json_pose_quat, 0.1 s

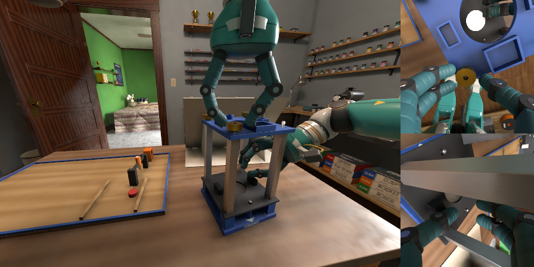R 527 13 97, -23 78 -58, -17 56 81, 21, tips 0 -20 145, 12 19 146, -12 19 146. L 420 48 247, 0 0 -100, 16 -99 0, 28, tips 0 23 145, 12 -22 146, -12 -22 146. Base. Head 19 17. Camera 195 31 285, 90 32 -30, 33 -94 0
{"right": {"position": [0.527, 0.013, 0.097], "rotation": [0.066, 0.128, -0.880, -0.453], "gripper": 0.021, "thumb": [0.000, -0.020, 0.145], "index": [0.012, 0.019, 0.146], "middle": [-0.012, 0.019, 0.146]}, "left": {"position": [0.420, 0.048, 0.247], "rotation": [0.001, -0.997, -0.081, 0.001], "gripper": 0.028, "thumb": [0.000, 0.023, 0.145], "index": [0.012, -0.022, 0.146], "middle": [-0.012, -0.022, 0.146]}, "base": [0.000, 0.000, 0.000], "head": [0.339, 0.301]}

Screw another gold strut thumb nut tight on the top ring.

{"right": {"position": [0.527, 0.012, 0.094], "rotation": [0.067, 0.128, -0.880, -0.452], "gripper": 0.029, "thumb": [0.000, -0.027, 0.147]}, "left": {"position": [0.421, 0.048, 0.247], "rotation": [0.001, -0.942, -0.335, 0.001]}}
